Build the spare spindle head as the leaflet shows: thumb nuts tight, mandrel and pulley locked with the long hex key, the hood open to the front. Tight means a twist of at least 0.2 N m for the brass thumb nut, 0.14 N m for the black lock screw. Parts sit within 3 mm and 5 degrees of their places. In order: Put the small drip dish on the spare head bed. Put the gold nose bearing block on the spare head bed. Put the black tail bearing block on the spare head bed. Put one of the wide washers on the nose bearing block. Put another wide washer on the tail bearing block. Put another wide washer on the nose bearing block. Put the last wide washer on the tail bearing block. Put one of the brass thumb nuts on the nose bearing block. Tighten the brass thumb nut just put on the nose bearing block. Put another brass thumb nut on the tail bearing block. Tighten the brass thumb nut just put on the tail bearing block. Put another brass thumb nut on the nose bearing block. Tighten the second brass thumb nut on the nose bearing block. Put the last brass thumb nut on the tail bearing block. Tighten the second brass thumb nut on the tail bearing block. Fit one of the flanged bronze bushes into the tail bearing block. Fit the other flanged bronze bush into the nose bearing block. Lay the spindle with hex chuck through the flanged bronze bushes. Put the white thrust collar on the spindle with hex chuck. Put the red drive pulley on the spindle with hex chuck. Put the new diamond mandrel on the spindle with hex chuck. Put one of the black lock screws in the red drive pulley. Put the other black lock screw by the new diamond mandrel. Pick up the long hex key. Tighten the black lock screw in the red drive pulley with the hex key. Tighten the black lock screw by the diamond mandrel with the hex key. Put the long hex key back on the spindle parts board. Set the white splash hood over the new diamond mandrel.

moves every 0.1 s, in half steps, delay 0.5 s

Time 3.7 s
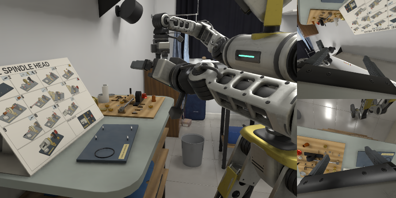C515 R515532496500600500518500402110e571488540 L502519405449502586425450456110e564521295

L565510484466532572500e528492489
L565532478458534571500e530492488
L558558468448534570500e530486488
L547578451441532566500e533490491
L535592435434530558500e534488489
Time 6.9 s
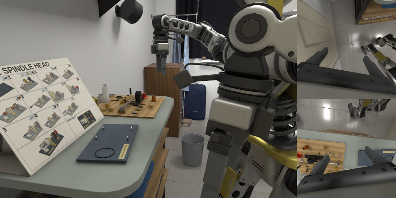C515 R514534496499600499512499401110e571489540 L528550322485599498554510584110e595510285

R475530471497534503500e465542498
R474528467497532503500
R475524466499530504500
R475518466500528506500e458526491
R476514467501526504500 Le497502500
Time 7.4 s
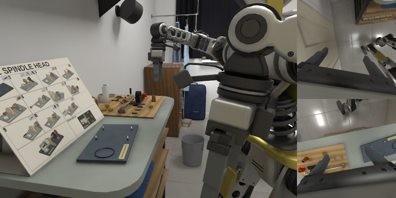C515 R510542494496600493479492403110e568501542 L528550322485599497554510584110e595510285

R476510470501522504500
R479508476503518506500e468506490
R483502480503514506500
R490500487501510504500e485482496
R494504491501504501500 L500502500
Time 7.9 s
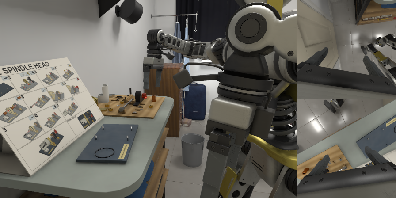C515 R504548486491599493455490411110e557511541 L528550322485599497554510584110e595510285

hold
R501500499500500500500
hold
hold
hold
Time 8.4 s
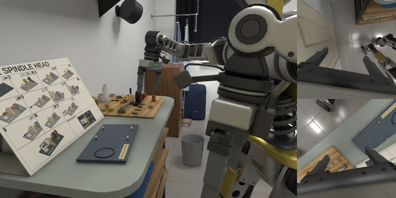C515 R499550480486599497442489419110e548513537 L528550322485599497554510584110e596510285

B500500497
B500500490
B500500482
B500500474
R500502503 L499500501 B500500467
B500500460
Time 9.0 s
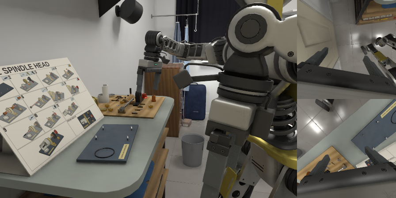C515 R499550479485599497442489419110e548513537 L528550322485599497554510583110e595510285

R501500501 B500500453
B500500447
B500500441
B500500436
L499500501 B500500431
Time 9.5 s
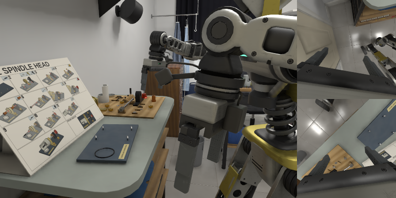C515 R505550488485599499435489425110e557513541 L519550329485599499561510578110e586510286

R501500501 B500500426
B500500423
B500500420
B500500418
B500500416
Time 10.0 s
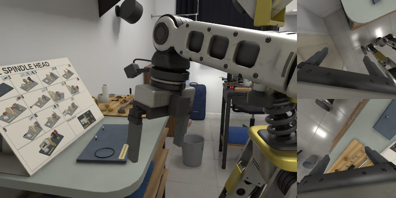C515 R522550507485599502420489440110e584513547 L502550348485599502577510563110e559510292

B500500415
B500500415
B500500415
B500500417
B500500419
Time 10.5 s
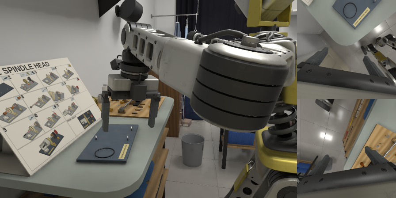C515 R552550526486599506406489466110e622512546 L487550380486599506592510538110e525510309

B500500422
B500500425
B500500429
B500500434
B500500439
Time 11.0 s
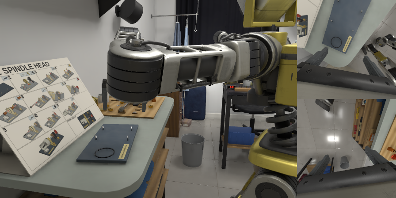C515 R589550535489599510401489497110e661512533 L481550417489599510599510508110e495510338

B500500445
B500500451
R499500501 B500500458
L500500497 B500500465
B500500472
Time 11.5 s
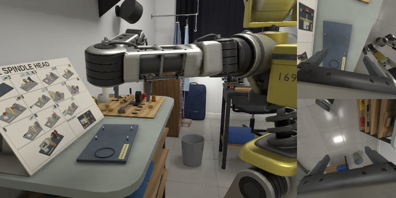C515 R620550534492599512403489523110e691512512 L485550449492599513598510482110e478510369

R499500499 B500500479
B500500487
R497500500 L499500499
B508500500
B521500501
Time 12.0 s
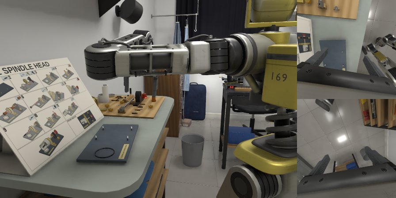C515 R639550530494599514408489539110e706513495 L492550466494599514594510466110e471510391

B536500500
B548500500
B557500500
B560500500
B559500500
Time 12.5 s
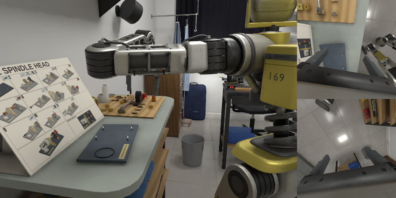C515 R642550529494599514410489541110e708513492 L493550470495599514592510463110e470510397

B553500501
B543500501
B530500500
B516500500
B504500502
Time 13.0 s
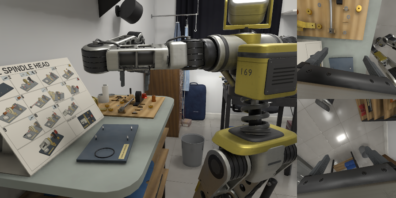C515 R631550556495599514410489541110e699513516 L482550497495599514592510463110e461510420

B499500508
B498500516
B500500524
R499500501 B500500532
B501500539
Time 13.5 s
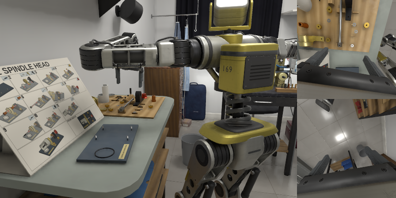C515 R624550573495599513410489541110e691513535 L476550514495599514592510463110e453510440

L499500499 B500500546
R499500501 B500500553
L499500499500498500500 B500500559
B501500565
B500500570
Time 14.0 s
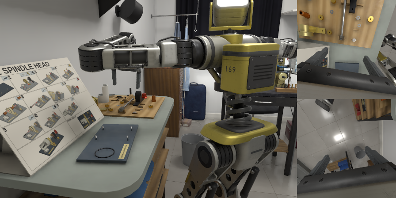C515 R615550575493599513406489534110e686513542 L472550504493599514595510471110e455510430

B500500574
R499500499 L501500499 B500500577
B500500580
B500500583
B500500585
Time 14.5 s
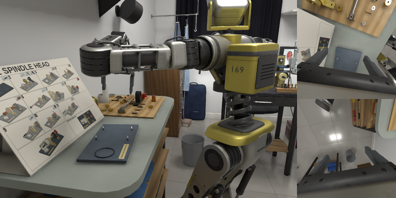C515 R590550579491599511401489513110e667513561 L465550479491599512599510493110e464510405

B500500585
B500500584
B500500583
B500500582
B500500580
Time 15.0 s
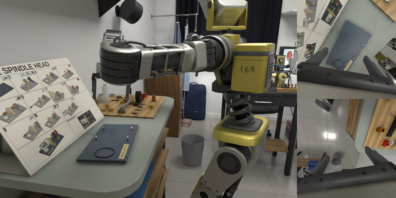C515 R554550576488599508402489483110e634513581 L465550443487599509597510522110e485510373

B500500576
B500500572
B500500567
B500500562
B500500556
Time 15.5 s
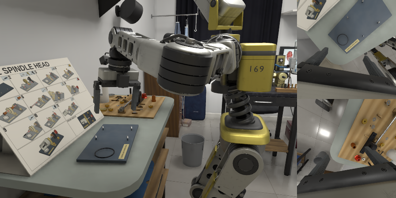C515 R520550561486599504412489454110e594513591 L476550408485599504585510551110e517510347

R501500501 B500500550
B500500543
B500500536
L499500501 B500500528
B500500520
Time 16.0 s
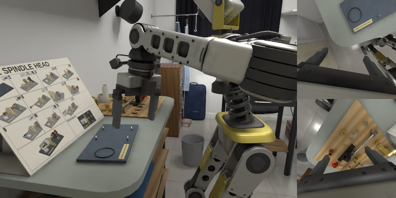C515 R497550542485599500426489433110e560513589 L492550382485599501570510571110e548510333

R501500501 B500500512
L499500501
hold
hold
hold
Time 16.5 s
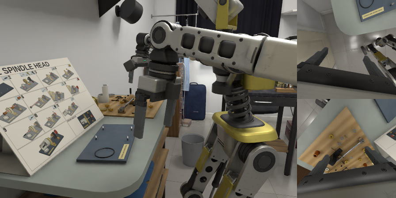C515 R487550530485599499436489424110e541513584 L503550371485599499560510579110e568510329

R499500504500500500463
R483500525503500503500
R465502550507502504500
R448504578511504509500
R436504598514504509500
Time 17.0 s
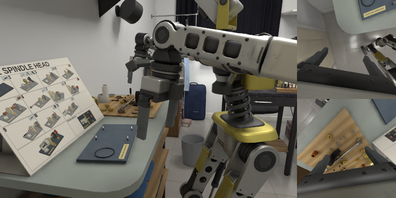C515 R485550529485599498437489423110e538513584 L505550370485599498558510581110e570510329

R429502608515502510500
R428502609515502510500
R428502609517504512500
R429502608515504513500
R428502609515502513500
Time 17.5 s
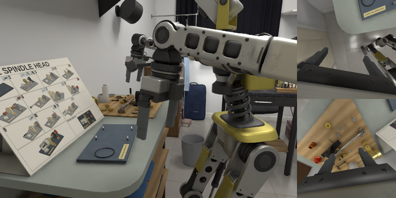C515 R477551541481598504436491424073e541512584 L505550370485599498558510581110e570510329

R428502609517502512500
R426502608515504510500
R428504606514504512500
R432518599514504512500
R441538588514502512500
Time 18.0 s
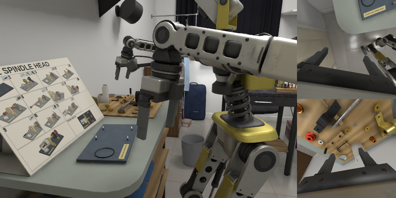C515 R458551570473595518435495424073e540513584 L505550370485599498558510581110e570510329

R458566557510500507500
R477584528
R489580508503500503500
R496562501
R500534500
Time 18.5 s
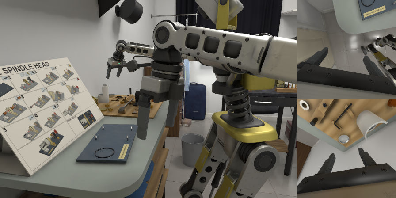C515 R440555598465589530433499426073e532516580 L505550370485599498558510581110e570510329

hold
R499500499
hold
hold
R500500500
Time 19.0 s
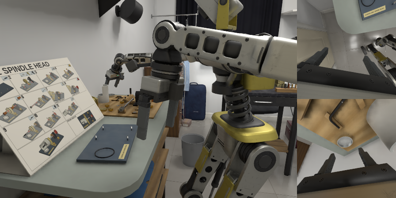C515 R436573604463587534433500426073e528522578 L505550370485599498558510581110e570510329

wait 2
R496520504
R493538510
R491548508
R491546508
R494536506
R496524504
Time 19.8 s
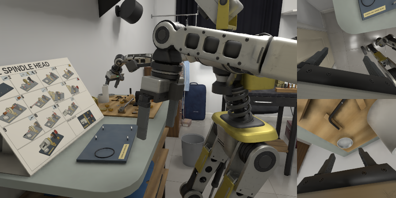C515 R436573604463587534433500426073e528522577 L505550370485599498558510581110e570510329

R499514504
hold
hold
R500498500500502500478
hold
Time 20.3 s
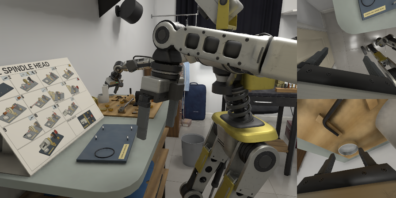C515 R434584606463587534433500426073e524526575 L505550370485599498558510581110e570510329

R500500500500500500500
hold
hold
R500500500500500500492
hold
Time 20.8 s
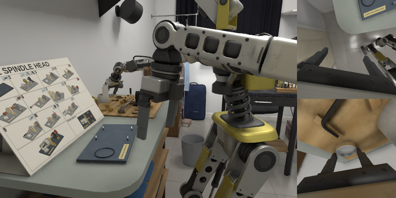C515 R433585607463587534432500427056e524527574 L505550370485599498558510581110e570510329

hold
R500470500
R500438500
R500406500
R501392496
R502386482499496499500
R505398459500490497500
R510436424500482497500
R514476394499476496500
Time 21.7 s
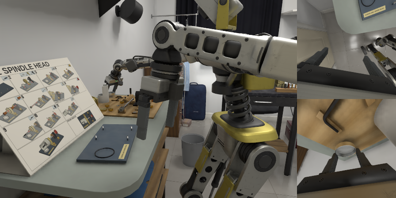C515 R433581607463587534432500426056e524525575 L505550370485599498558510581110e570510329

R516502381497472494500
R517510377497472494500e508494506
R516514376497472494500
R516512376497472494500
R517514374497470494500
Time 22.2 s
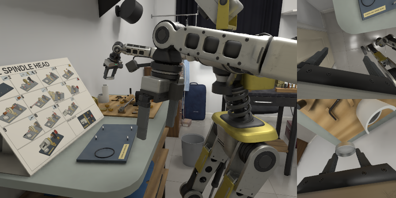C515 R434553598462587531438500422056e527517578 L505550370485599498558510581110e570510329

R517514377497472494500
R517512377497472494500
R516510376497472497500
R517510377497472497500
R517510377497472497500
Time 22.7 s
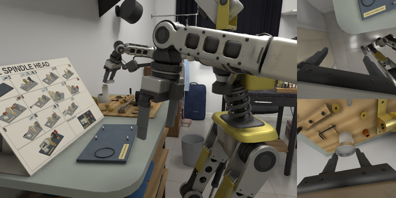C515 R439555565459589520460502408056e528517579 L505550370485599498558510581110e570510329

R517510377499470499500
R517510377499472499500
R517510377497472500500
R517510377497472500500
R517510380499472501500
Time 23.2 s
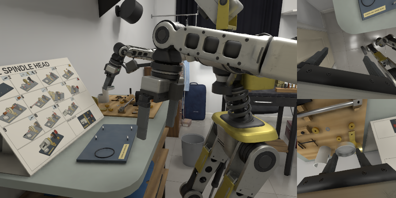C515 R444558533459591507485501401056e521520574 L505550370485599498558510581110e570510329

R519510379499472501500
R517510377497470503500
R517510377497470503500
R517510377497472503500
R517508377497472503500
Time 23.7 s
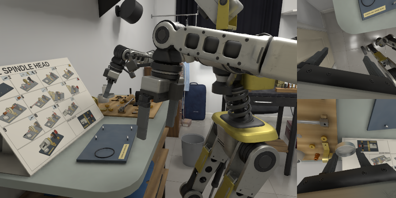C515 R448561503460591496509500400056e509525562 L505550370485599498558510581110e570510329

R519508379497472506500
R519508379497472506500
R519510379497472506500
R517510377496472504500
R519508379496472504500e494504408
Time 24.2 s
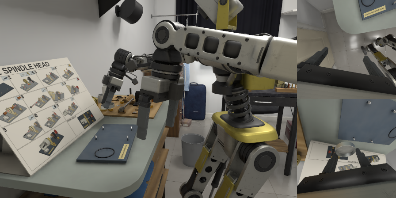C515 R453563470461591484535499406056e498528543 L505550370485599498558510581110e570510329

R517510383499472504500e501506407
R516528398499476504500
R513546418497482503500
R506556455497490503500
R503554486499496501500
